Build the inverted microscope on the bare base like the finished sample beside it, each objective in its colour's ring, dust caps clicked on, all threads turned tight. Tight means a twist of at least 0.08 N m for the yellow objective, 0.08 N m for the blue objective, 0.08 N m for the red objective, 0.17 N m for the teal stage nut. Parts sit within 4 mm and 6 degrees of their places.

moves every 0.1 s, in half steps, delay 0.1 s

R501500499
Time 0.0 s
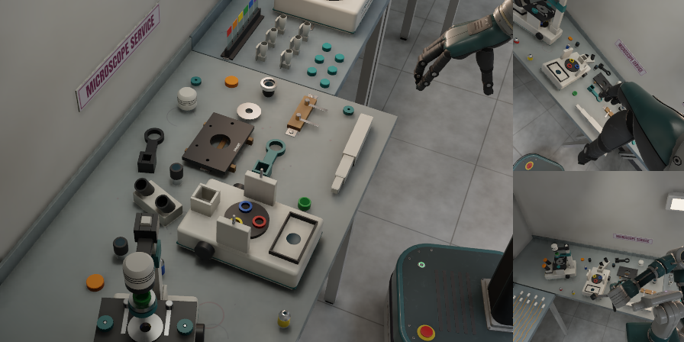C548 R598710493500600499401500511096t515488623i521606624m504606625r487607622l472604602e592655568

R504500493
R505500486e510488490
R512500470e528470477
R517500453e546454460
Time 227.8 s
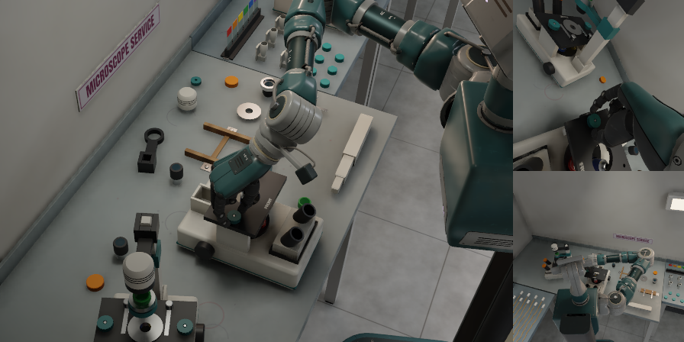C548 R502760459498600501406499465010t504529625i528563626m506545569r490542562l478541556e542703549

Rt511515497i492484495
Rt513516497i491484494
Rt515511498i493487495
hold
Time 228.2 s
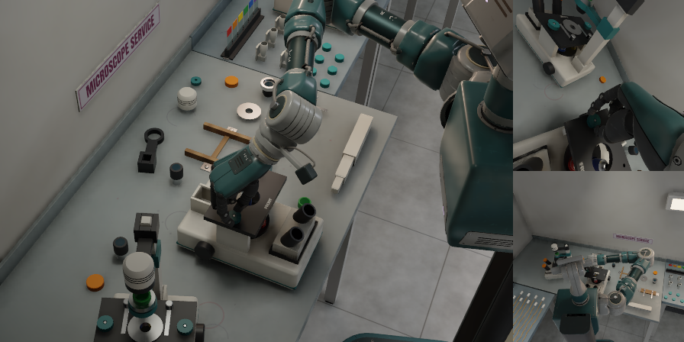C548 R502760459498600501406499465001t504535624i528557626m506545569r490542562l478541556e542703549

Rt515513497i494486494
Rt514514495i494485493
Rt514516494i494485492
hold
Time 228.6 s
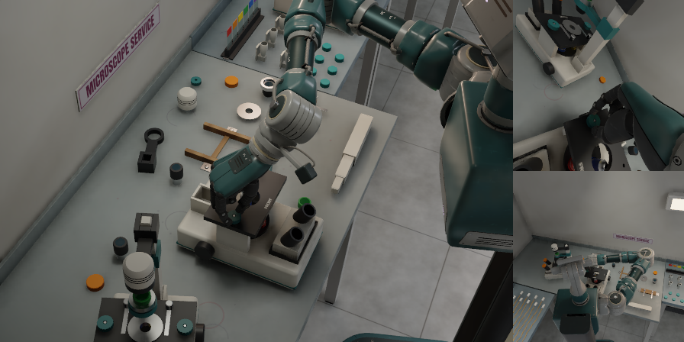C548 R502759459498600501406498465006t508531625i525559626m506545569r490542562l478541556e542703549

Rt512519493i495483493
hold
Rt509520493
Rt503499500i499502500
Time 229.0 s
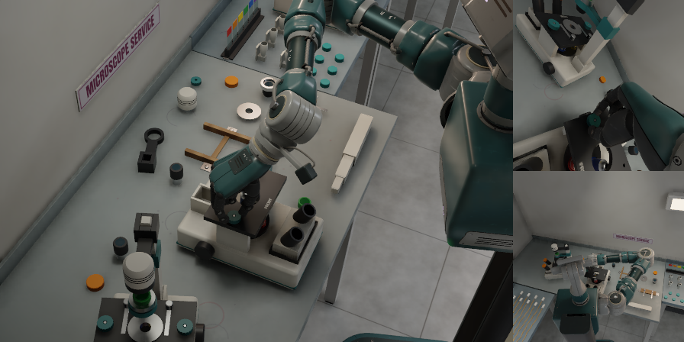C548 R502760459498600501406499465009t515529625i516562626m507545569r490542562l478541556e542703549

Rt501496500i499504500
Rt500496500i501504500
Rt494498500i506502500
R501500499t488502500i512498500
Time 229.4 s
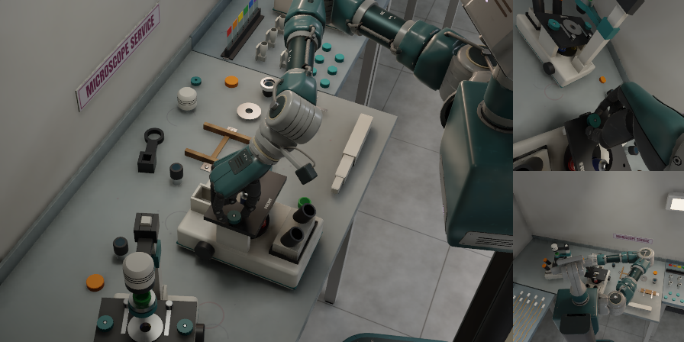C548 R502760459498600501406499465014t518526625i515565626m507545569r490542562l478541556e542703549

Rt485506500i514494500
Rt490508499i510493499
Rt499510499i501491499
Rt508514498i494486496
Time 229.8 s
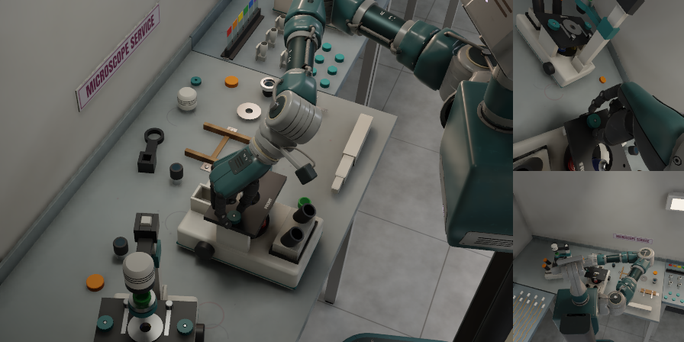C548 R502760459498600501406499465008t502530625i531561626m506545569r490542562l478541556e542703549

Rt513517497i491483494
Rt515512498i492486495
hold
Rt514512497i492486494
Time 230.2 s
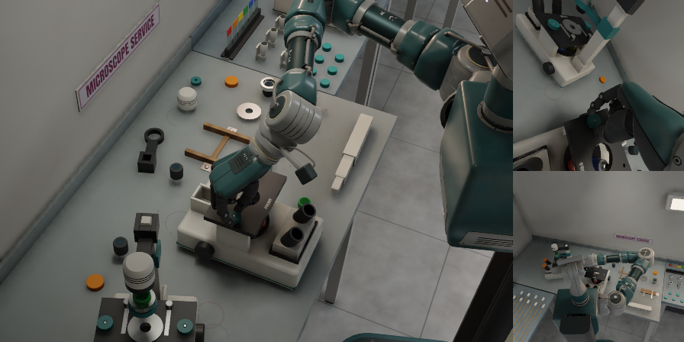C548 R502760459498600501406499465002t505534625i529557625m506545569r490542562l478541556e542703549

Rt514514495
Rt514515495i493485493
Rt514517494
Rt513519493i495483492
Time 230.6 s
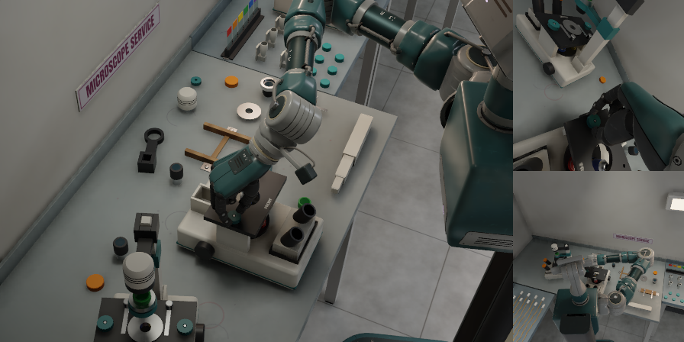C548 R502760459498600501406498465007t508530625i524559626m506545569r490542562l478541556e542703549

Rt512520493
Ri498481493
Rt504501500i498500500
Rt501497500i500503500
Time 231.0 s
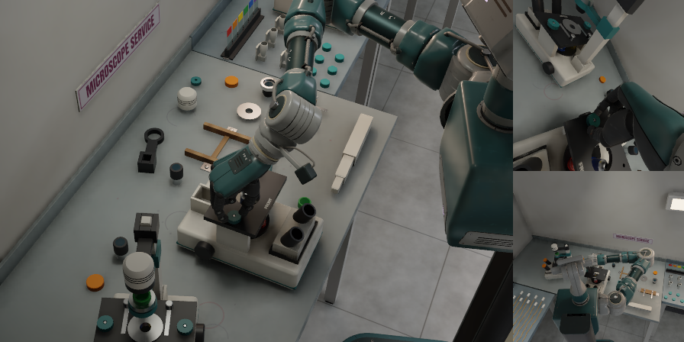C548 R502760459498600501406499465010t517529625i516562626m507545569r490542562l478541556e542703549

Rt499496499i500504499
Rt496497499i504503499
Rt489500500i509500500
Rt485505500i513496500
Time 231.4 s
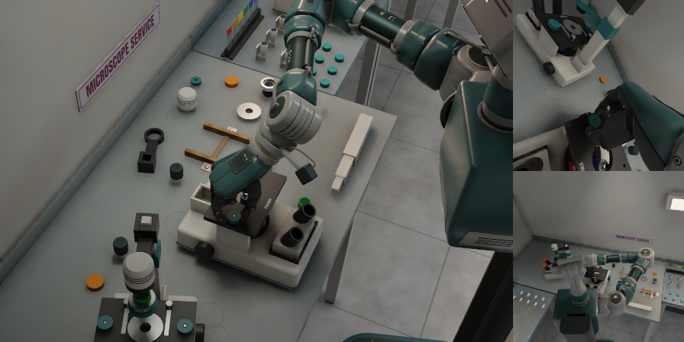C548 R502760459498600501406499465015t517525624i516566625m507545569r490542562l478541556e542703549

Rt487507500i512493500
Rt495509500i505492500
Rt505512499i497488498
Rt512516497i492483495
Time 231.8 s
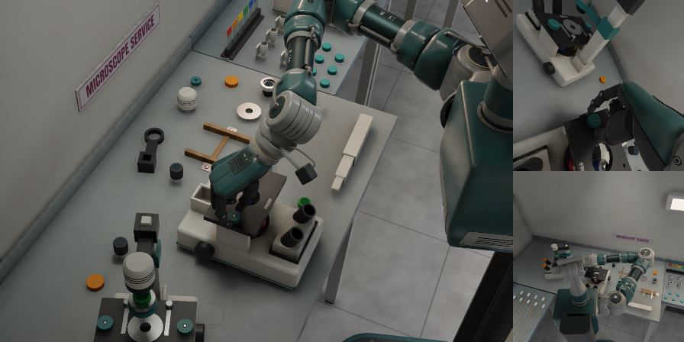C548 R502760459498600501406499465006t502531624i531560625m506545569r490542562l478541556e542703549

Rt515511498i492486495
hold
Rt514511497i492487494
Rt514513496
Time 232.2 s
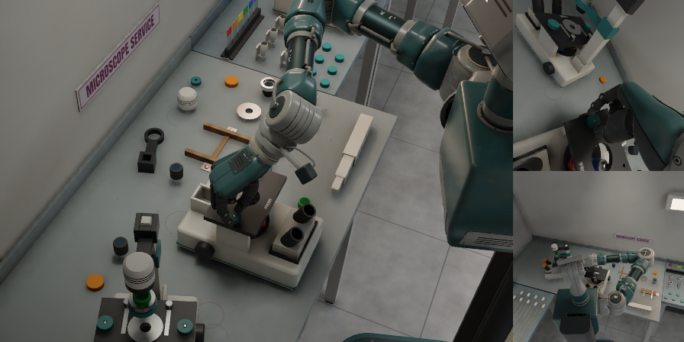C548 R502760459498600501406498465002t505533625i528557626m506545569r490542562l478541556e542703549

Rt514515495i493486493
Rt514516495i494485493
Rt515517494i495484493
Ri497483493
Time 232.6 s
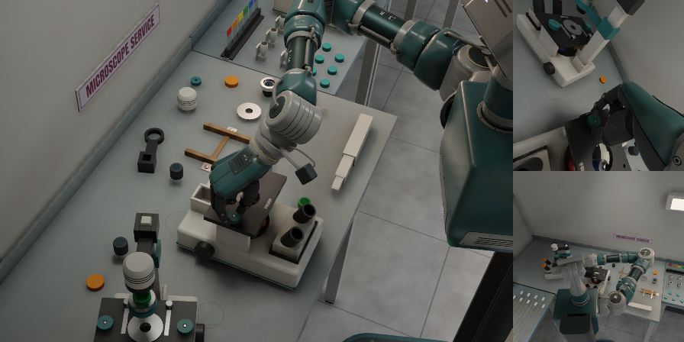C548 R502760459498600501407498465007t509531625i522560626m506545569r490542562l478541556e542703549

Rt511520493i498482493
Rt505500499i496501499
Rt504498500i497503500
Rt503496500i498505500
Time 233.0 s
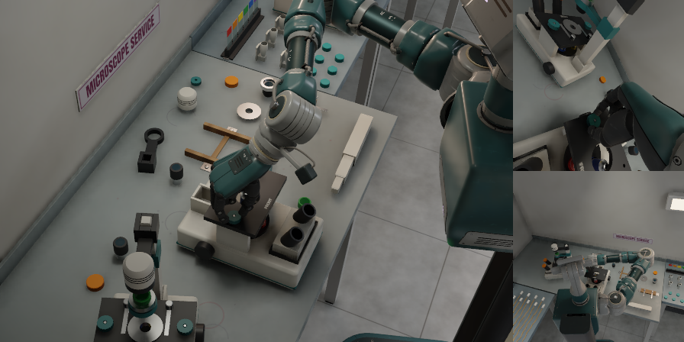C548 R502760459498600501407499465010t515529625i517562626m507545569r490542562l478541556e542703549

Rt500497500i501503500
Rt493499500i507501500
Rt487503500i512497500
Rt486507500i514494500
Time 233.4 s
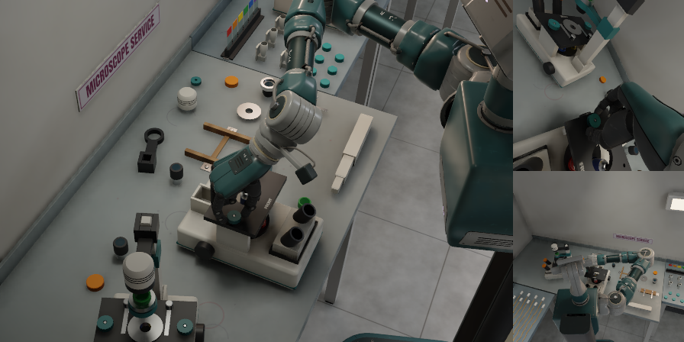C548 R502760459498600501406499465015t515525625i518566626m507545569r490542562l478541556e542703549

Rt491508499i508493499
Rt501511499i500490498
Rt510514498i493485496
Rt513516497i491483494
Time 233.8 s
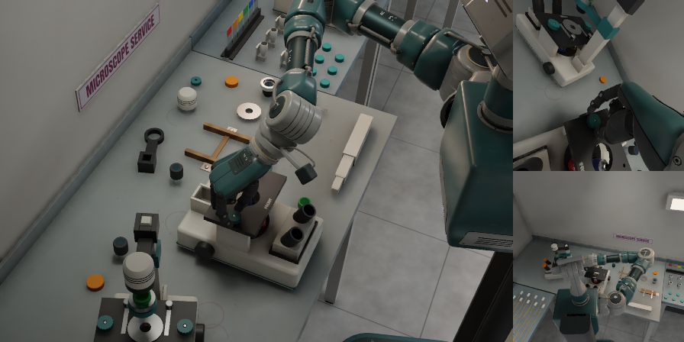C548 R502760459498600501406499465003t502534624i530558625m506545569r490542562l478541556e542703549

Rt515511498i493487495
hold
Rt515512497i493487494
Rt515513495i493486493
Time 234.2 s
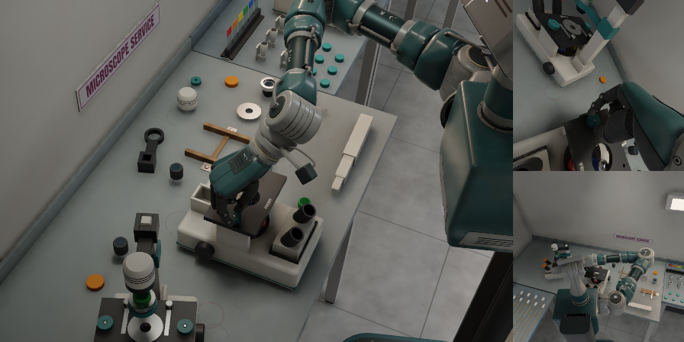C548 R502760459498600501406498465002t505534624i528557626m506545569r490542562l478541556e542703549

Rt515514495i493485493
Rt515516494
Ri495484493
Rt515518494
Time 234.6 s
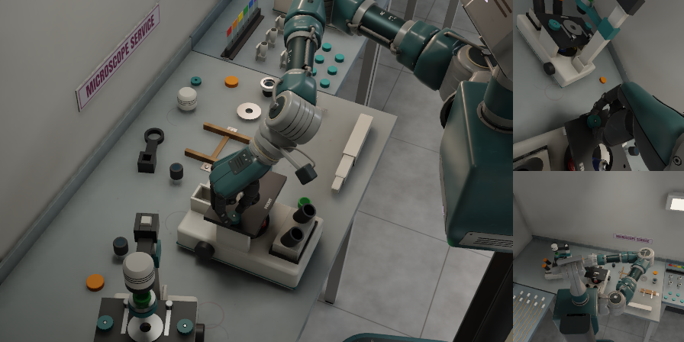C548 R502760459498600501407498464005t506531624i523559626m506545569r490542562l478541556e542703549

Ri497483493
Rt510498501i495503500
Rt510495500i496505500
Rt509495500i499505500
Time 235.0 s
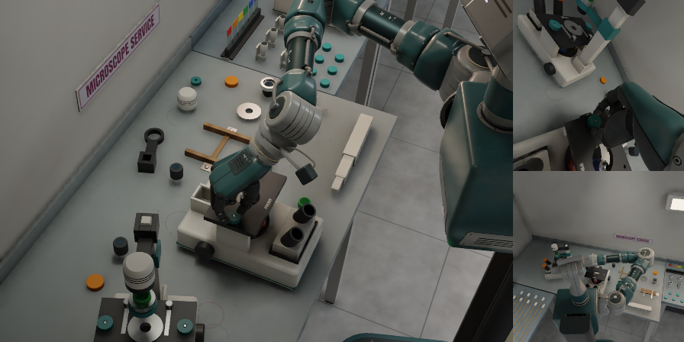C548 R502760459498600501407498464009t509529624i517562626m507545569r490542562l478541556e542703549

Rt499498500i504502500
Rt490501500i511499500
Rt486505500i514495500
Rt488507500i512494500
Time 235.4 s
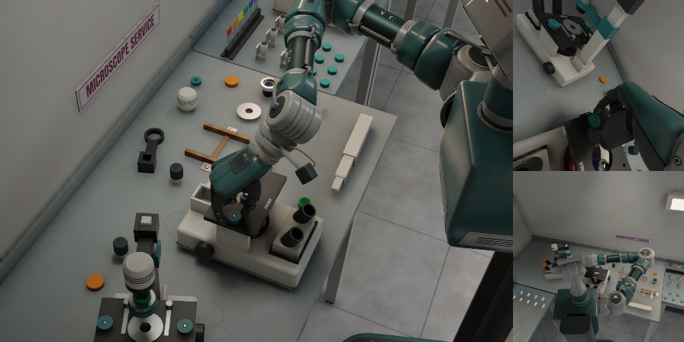C548 R502760459498600501406499465015t512525624i521566626m507545569r490542562l478541556e542703549

Rt497509500i503491499
Rt507514499i495487497
Rt513517497i491483494
Rt515512498i492486495
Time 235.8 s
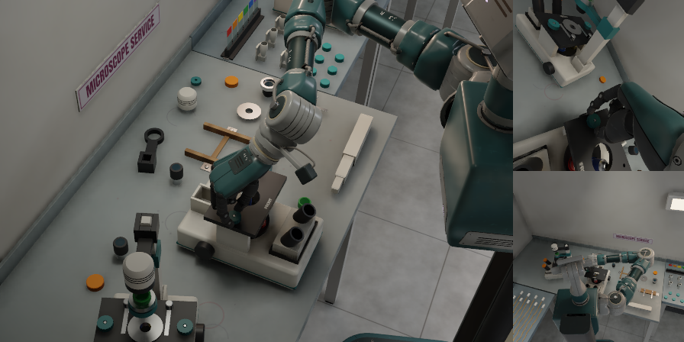C548 R502760459498600501406499465002t503534625i530557625m506545569r490542562l478541556e542703549

Ri492486494
Rt515512497
Rt515514496i492485493
Rt515515495
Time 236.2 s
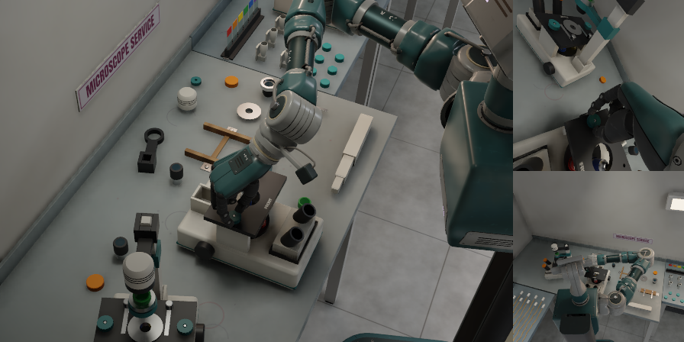C548 R502760459498600501406499465004t505532625i528558626m506545569r490542562l478541556e542703549

Rt515516494i493484492
Rt516517494i495484493
Rt515518494i496483493
hold
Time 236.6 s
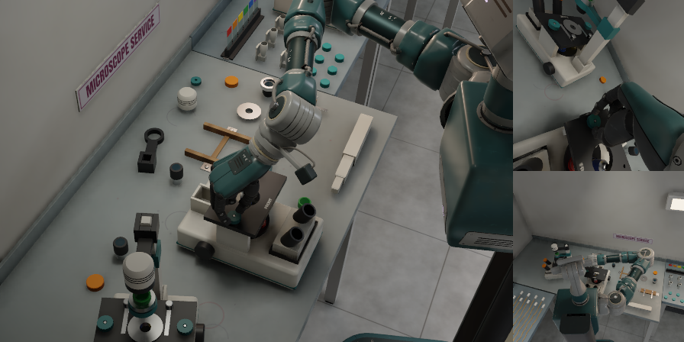C548 R502760459498600501407498464006t507531624i521560626m506545569r490542562l478541556e542703549

Rt511499500i496502500
Rt511496500i497504500
Rt509495500i497505500
Rt501498500i501503500
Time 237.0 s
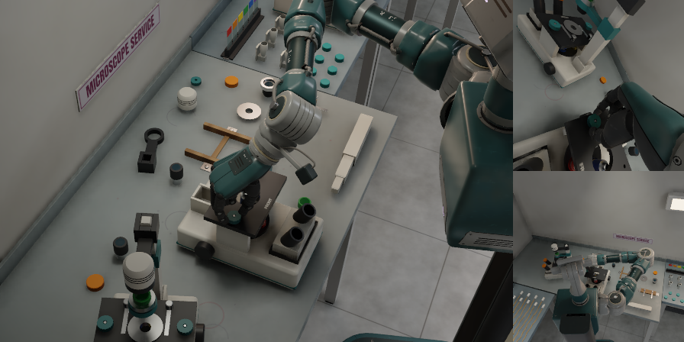C548 R502760459498600501407498464012t514527624i516564626m507545569r490542562l478541556e542703549

Rt492500500i508500500
Rt486504500i513496500
Rt486507500i513493500
Rt493508500i507493499
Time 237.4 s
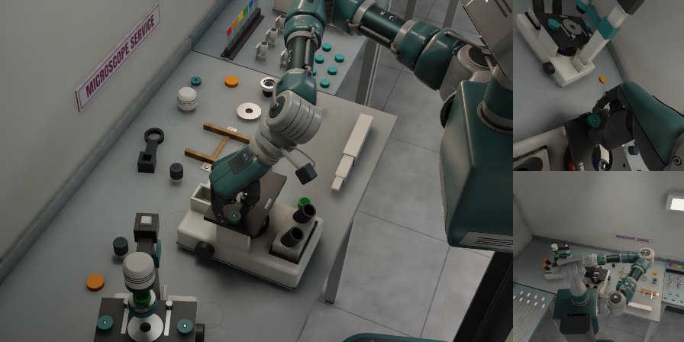C548 R502760459498600501406499465014t509526624i524565626m507545569r490542562l478541556e542703549

Rt503511499i498489497
Rt511515498i492484495
Rt513516497i491483494
Rt515511498i492486495
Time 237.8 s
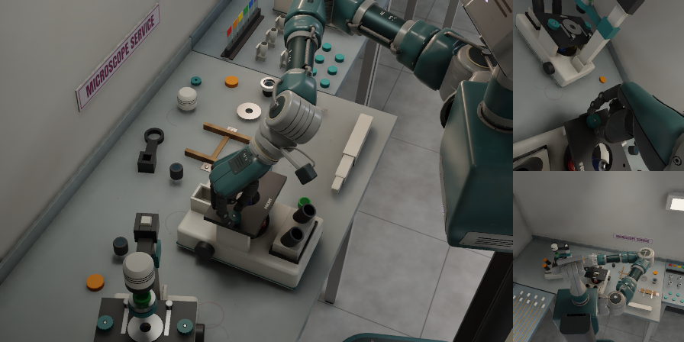C548 R502760459498600501406499465002t503534624i529557625m506545569r490542562l478541556e542703549

Rt516511497
Rt516512497i493486494
Rt516514496i494485493
Rt516515495
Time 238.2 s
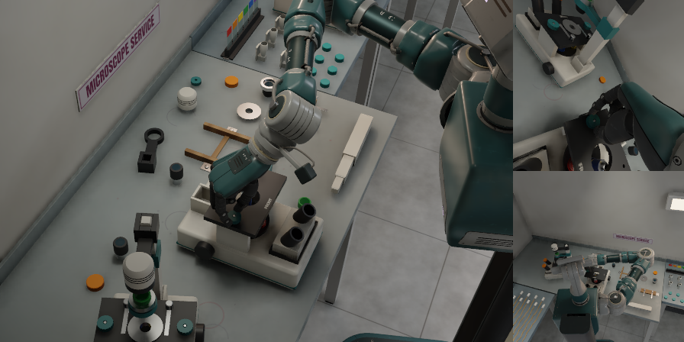C548 R502760459498600501406498465003t504533624i526558626m506545569r490542562l478541556e542703549

Ri495484492
Rt517516495
Rt517516494
Ri499482494
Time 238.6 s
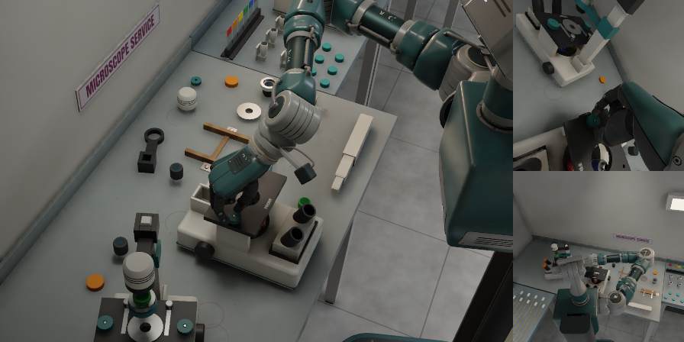C548 R502760459498600501407498464005t505533623i520560625m506545569r490542562l478541556e542703549

Rt513511497i499488496
Rt513500500i497498499
Rt513493502i497505500
Rt512494501i497505500
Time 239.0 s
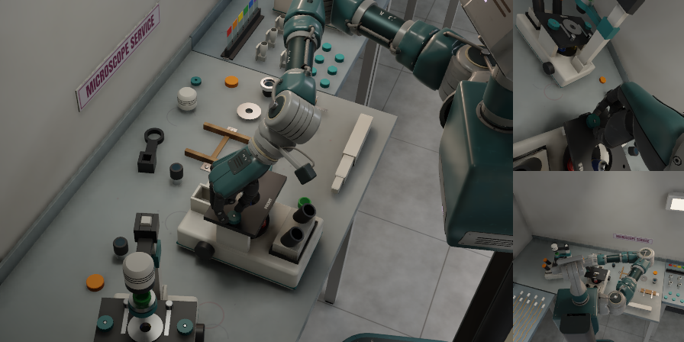C548 R502760459498600501407498464007t506531623i517561626m506545569r490542562l478541556e542703549

Ri499503500
Rt500499500i500501500
Ri501501500
Rt500501500i499500500
Rt499501500i499501500m500500502r500499501l500500501
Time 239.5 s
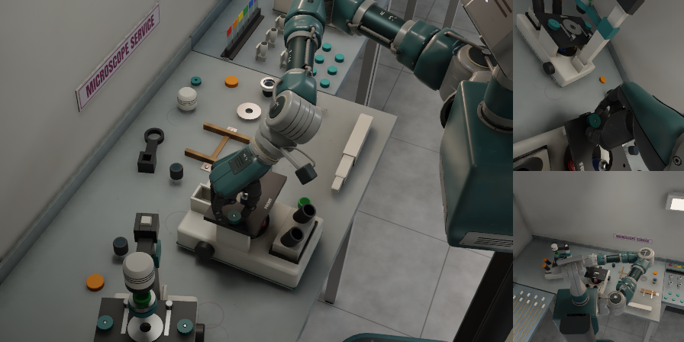C548 R502760459498600501406499465015t517525624i515567626m507545570r490541562l478541556e542703549

Rt498501500r500500502l500500502
Rm500500502r500500502
Rm500500502r500500502
R503500497l501500501
R503500497500502497500m500500502r500499501
R503502497r500499501l500499501
R503500497500502497500l500499501
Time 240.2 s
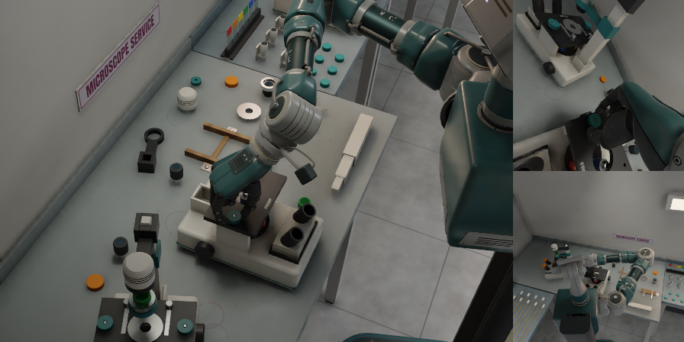C548 R503760459499600501406500465015t515526624i515568626m507544573r490541565l479541558e542703549

Rm499499501
hold
Rl501499501
hold
hold
hold
R503500497
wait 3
Rt500505500i501493499
hold
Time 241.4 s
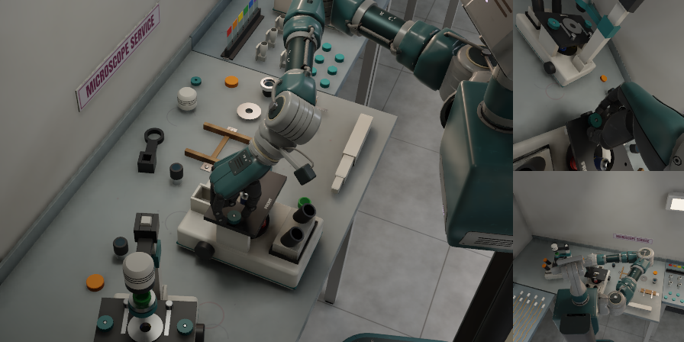C548 R503760459500600501406500466015t515526624i515567626m506543574r490540566l479539560e542703549

Ri500496500
R504500498t500504499i500494499l500500499
Rt501511497i502488496m500500497r500500498l500500498
Rt501517495i503481494r500500497l501500497
Ri503482494m500500497r500500497
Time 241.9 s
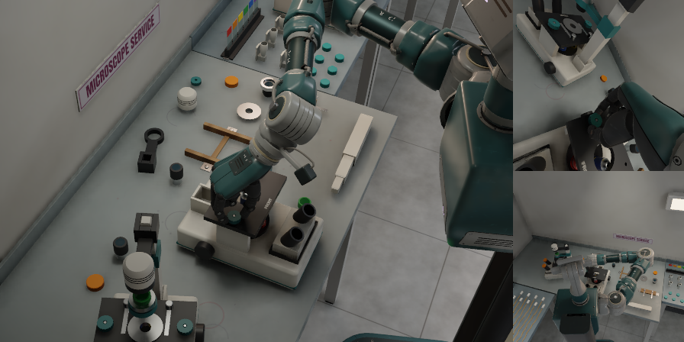C548 R503760459500600501406500466009t515530624i516564626m506543572r490540565l479539558e542703549

Rt502516495i503481494m500500497r500500497l501500497
Rm500500497r500500497
R501500499m500500497r500500497l500500498
Ri502482494m500500497r500500497l500500498
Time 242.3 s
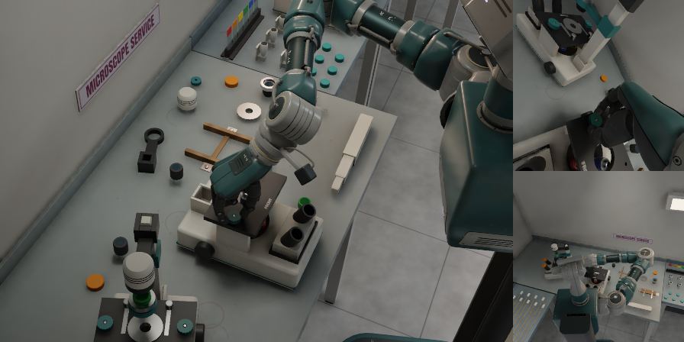C548 R503760459500600501406500466009t515530624i516564626m506544569r491540561l480539555e542703549

hold
Rm501500497r500501498l500501498
hold
Rt501511497i501487496m500501497r499501498
Rt500506499i500491498r499501499l500501499
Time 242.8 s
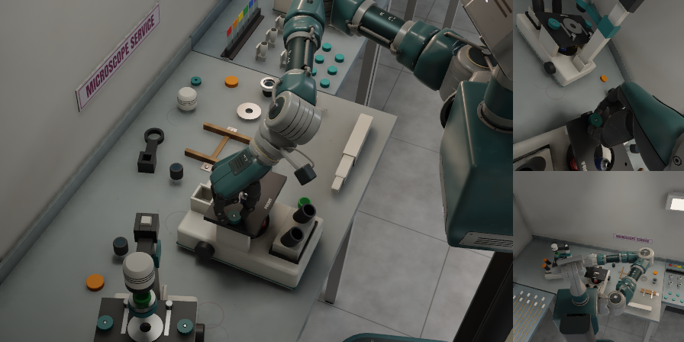C548 R503760459500600501406500466009t516530624i516564626m507544565r491540558l479540552e542703549

Rt501508498i501490497
Rt501510497i502488496r500502499l500501499
Rt501512497i502486496l500501499
Rt501514496i502485495
Rt501515496i502483495
Rt502517495i503482494
hold
Rt501511497i502489497m500500501r500500501l500500501
Rt500497500i500503500m500500502r500499502
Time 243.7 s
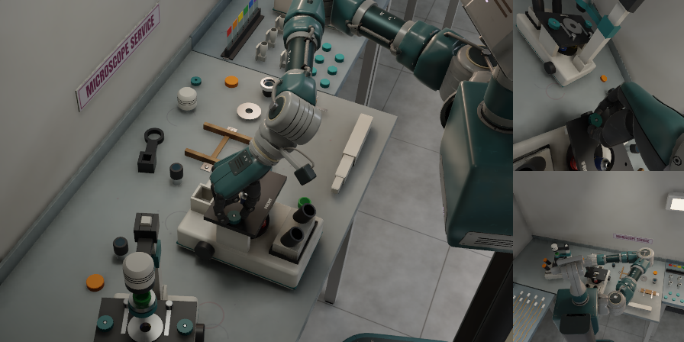C548 R503760459500600501406500466009t516530624i516564626m506545563r490543556l478542551e542703549

Rt498495500i500505500m500500503r500499502l500499502
Rt493497500i505503500r500500502l501499502
Rt488501500i511498500m500500502r500500502
Rt486506500i513494500m500500502r500500502l501500502
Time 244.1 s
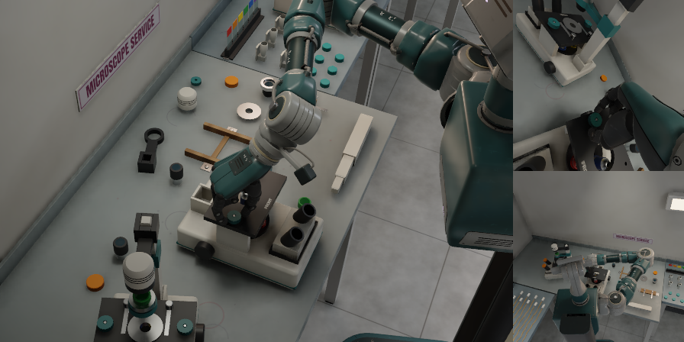C548 R503760459500600501406500466015t511526624i519568626m506545566r490542559l478541553e542703549

Rt490508500i509493500
Rt499510500i501491499m500500502r500500501
Rt509514498i494486496r500500501
Rt514516497i492483494
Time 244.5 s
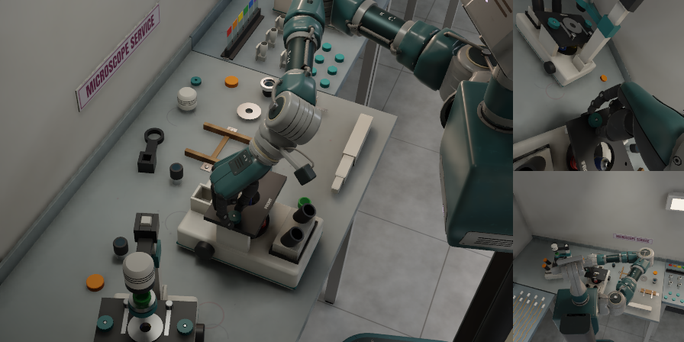C548 R503760459500600501406500466001t501535624i529558625m506544568r490542561l479541555e542703549

Rt515510499i493488496l500500501
Rt515510498i494488495
Rt516510498i494488495r500500501
Rt516512497i494487494m500500501
Rt517513496i494487494
R503498500500502500500t518514495i494486494
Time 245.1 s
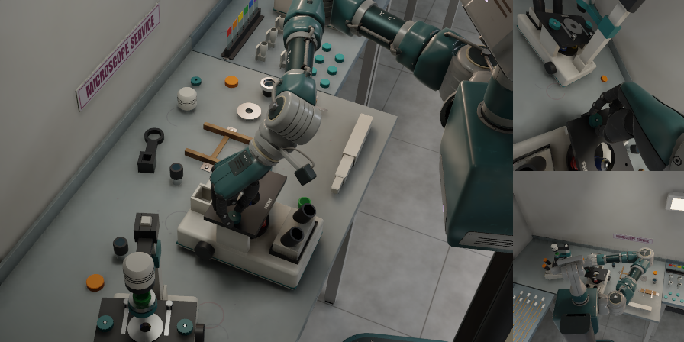C548 R503760459500600500406500465002t501535624i525559626m506544569r490542562l478541556e542703549

Ri495485494
R497498503t515517494i496485494
hold
Rt509515495i498486495
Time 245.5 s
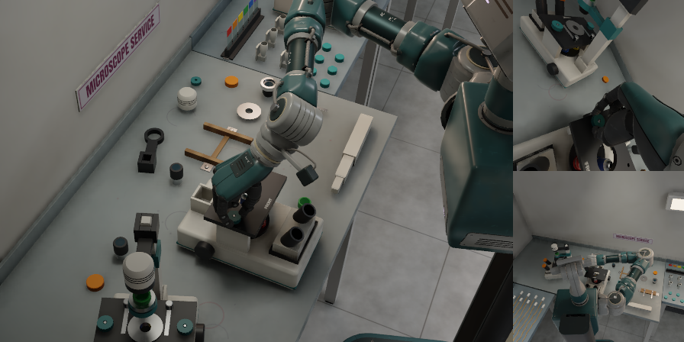C548 R504760458500600500406500465006t507532624i519561626m506544569r490542562l478541556e542704549

Rt508507498i499495498
Rt506496500i498504500
Rt506495500i498506500
hold
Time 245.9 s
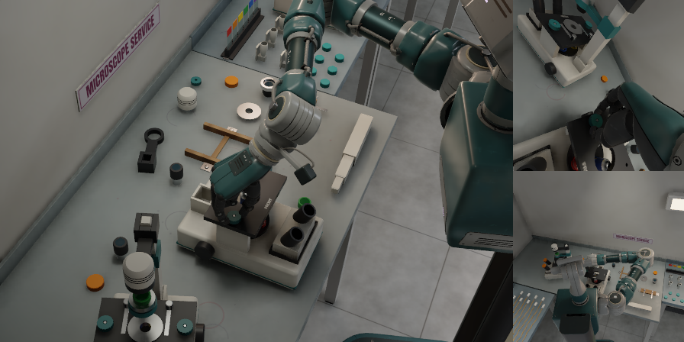C548 R503760459500600500406500466010t512529624i516564626m506545569r490542562l478541556e542704549

hold
Rt499499500i500501500
Ri501500500
Rt499500500i501500500m500500501
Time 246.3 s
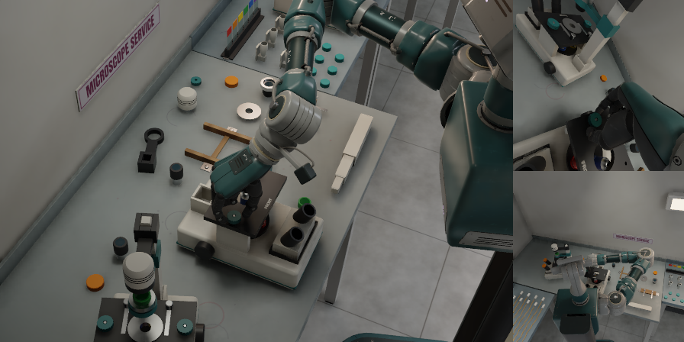C548 R503760459500600500406500466016t516525624i514569626m506545570r490542562l478541556e542703549

R501500499m500499504r500499503l500499502
Rr500498504l500498503
Rt500502500i500496499m500499503l500499503
Rt500504501i500494500
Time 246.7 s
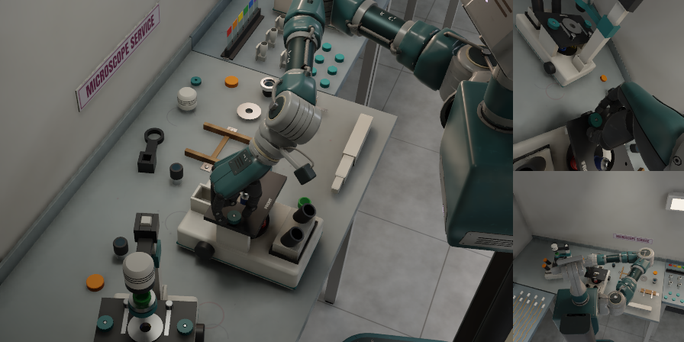C548 R503760459500600500406500466016t515525624i516569626m506543573r490540565l478539558e542703549

Rt500504500m500500501
Rt500504500i500501500
Rt500503499i500496499
Rt500509498i501489497m500500498r500501498l501500499
Rt501515496i502482495m500500497r500500497l501500497
Rt502517495i503481494m500500497r500500497
Rt502517495m500500497r500500497l501500497
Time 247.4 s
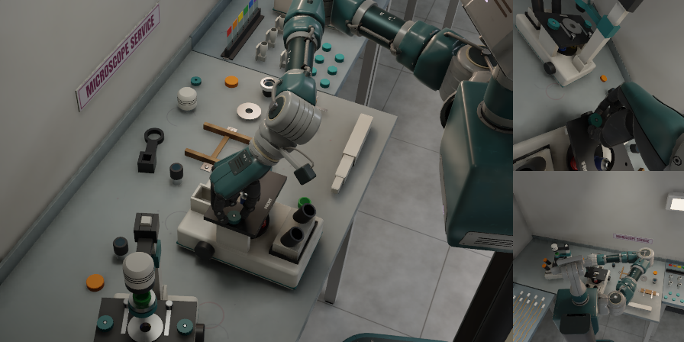C548 R503760459500600500406500466009t515529624i515564625m507543572r490540564l479539558e542703549

Rm500500497r500500497
Rm500500497r500500497l500500498
Rm500500497r500500497l500500498
hold
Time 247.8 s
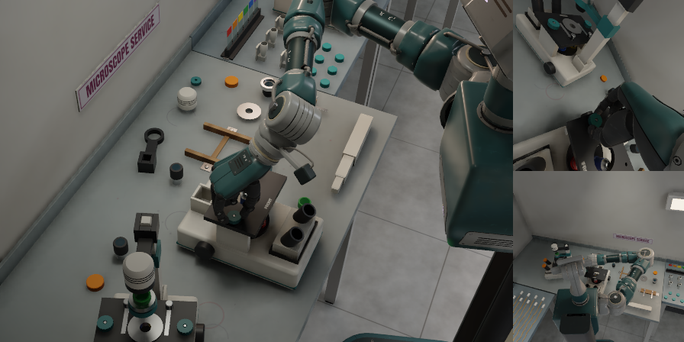C548 R503760459500600500406500466009t515530624i516563626m507543569r491540560l479539555e542703549

Rm500500497r499501498l500501498
hold
Rm500500497r500501498
Rm500501498r500501499l500501499
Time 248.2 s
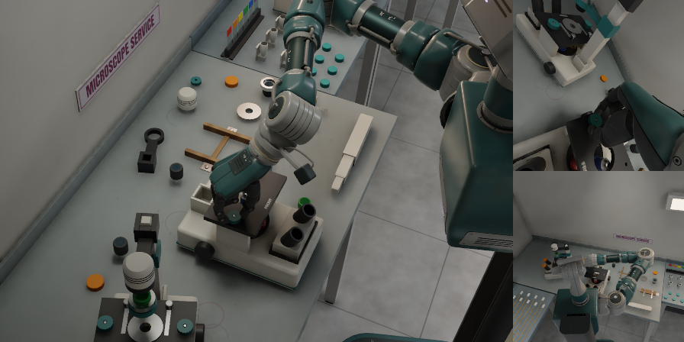C548 R503760459500600500406500466009t515530624i516563626m507544564r490541557l479540552e542703549

hold
hold
Rm500501499r500501499l500501499
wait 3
Rt501509497i501491497m500500501r500500501l500500501
Rt500496500i500504500m500500502r500499502l500499502
Rt498495500i502504500m500499503r500499503
Rt493497500i507502500l501499502
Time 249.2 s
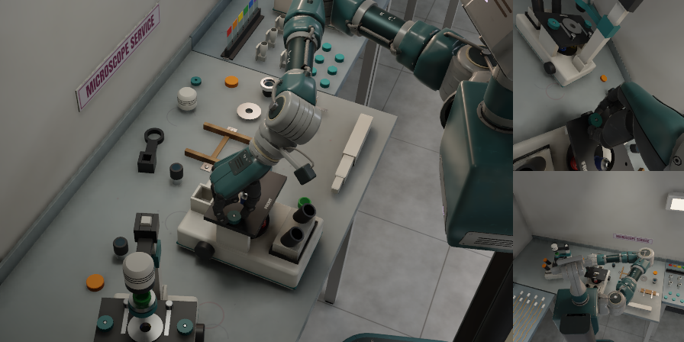C548 R503760459500600500406500466013t515528624i516566625m507545564r490541558l478541552e542703549

Rt488502500i512498500m500500502r500500502
Rt486507500i512494500m500500502r500500502
Rt491508500i508493500m500500502l500500501
Rt501510500i500490499l500500501
